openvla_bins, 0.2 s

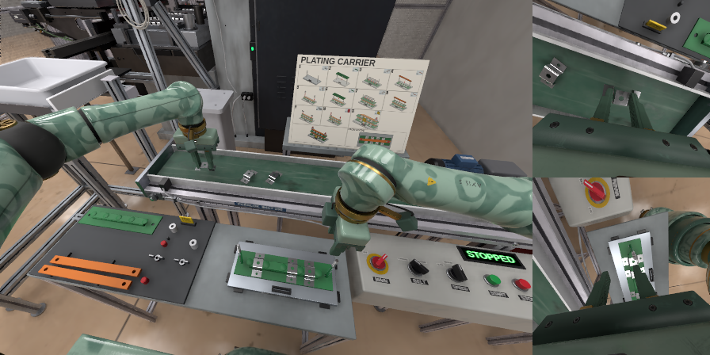R 153 140 439, -1 69 72, -16 71 -69, 41. L -196 -42 624, 0 69 72, -100 -4 4, 29. Base. Head 9 46. Camera 1373, 0 -70 -72

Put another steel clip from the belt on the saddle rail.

171 115 126 128 128 128 95 149 135 99 127 103 102 44 128 128 128 128 128
